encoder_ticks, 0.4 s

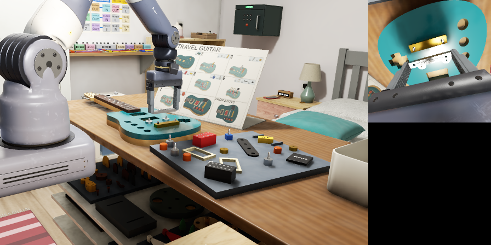R joints -15 42 89 -1 50 107, 497 108 92, -1 -1 -100, -100 1 1, 88. Torso joints 526. Base. Camera -177 -809 354, 62 74 -26, 78 -63 4
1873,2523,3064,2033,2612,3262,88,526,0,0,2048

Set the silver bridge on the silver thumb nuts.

1835,2549,3053,2039,2595,3301,80,526,0,0,2048
